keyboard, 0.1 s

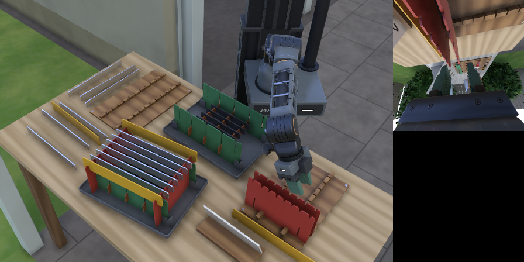R 296 960 738, 36 88 -30, 65 -1 76, 36. Base. Camera 1952, 0 71 70, 100 0 0

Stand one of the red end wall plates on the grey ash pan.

> a3 f2 w2
